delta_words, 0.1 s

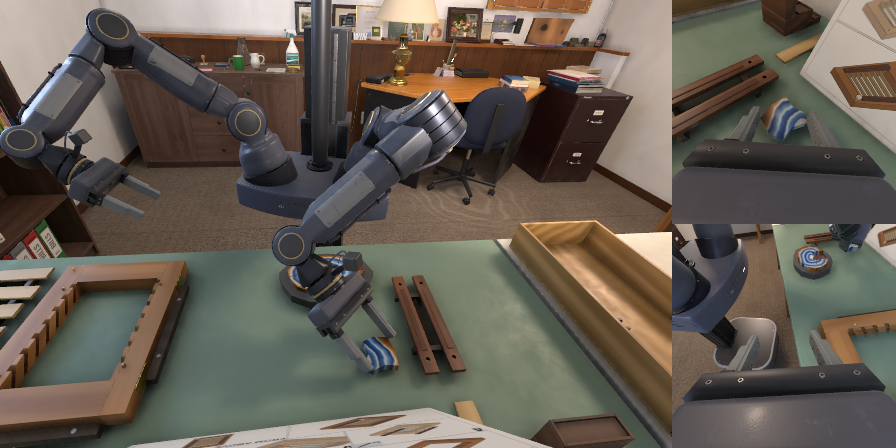R -405 390 593, 83 55 2, 3 -1 -100, 72. L 89 482 314, 65 58 -48, -60 0 -80, 68. Base. Camera 1308, 2 59 81, 100 -4 0

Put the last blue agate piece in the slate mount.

R right 0 L up 10 tipaway 0 close 10 B500500500
